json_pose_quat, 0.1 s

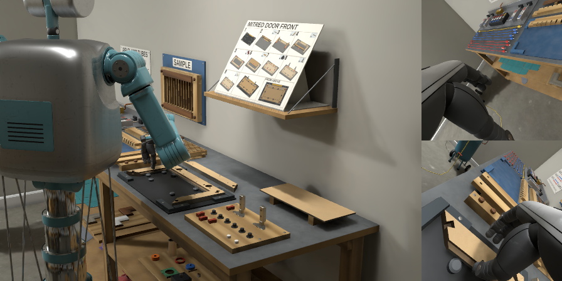R 396 -170 33, 7 4 -100, 72 69 8, 44, tips 14 15 124, 21 74 125, 3 75 126. L 381 380 292, 0 -1 -100, -94 -34 0, 96, tips 15 12 123, 21 -106 124, 4 -106 125. Base. Camera -1521 -893 656, 94 23 -25, 24 -97 0
{"right": {"position": [0.396, -0.170, 0.033], "rotation": [0.025, 0.394, 0.918, 0.032], "gripper": 0.044, "thumb": [0.014, 0.015, 0.124], "index": [0.021, 0.074, 0.125], "middle": [0.003, 0.075, 0.126]}, "left": {"position": [0.381, 0.380, 0.292], "rotation": [0.003, 0.817, -0.577, 0.002], "gripper": 0.096, "thumb": [0.015, 0.012, 0.123], "index": [0.021, -0.106, 0.124], "middle": [0.004, -0.106, 0.125]}, "base": [0.000, 0.000, 0.000]}

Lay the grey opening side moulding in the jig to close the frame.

{"right": {"position": [0.394, -0.193, 0.058], "rotation": [0.022, 0.451, 0.892, 0.029], "gripper": 0.057, "thumb": [0.014, 0.010, 0.124], "index": [0.021, 0.082, 0.125], "middle": [0.003, 0.082, 0.126]}}
